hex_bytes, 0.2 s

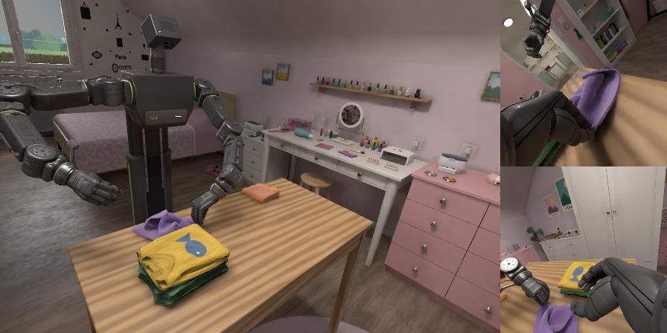R -360 385 687, 62 56 55, 66 0 -75, 24, tips 13 21 104, 17 57 105, 4 58 105, -11 58 102, -23 59 92. L -144 553 814, -12 99 -8, 85 15 51, 1, tips 11 -28 106, 15 -42 105, 3 -41 106, -11 -38 102, -23 -40 92. Base. Camera 1387, 3 37 93, 100 -8 0

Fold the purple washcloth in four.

8027FC7FF800800800B3C80080080080080080080080080080080080080080080080D7F67578597FE7C8FEE800800800800800800800800800800800800800800800800800800
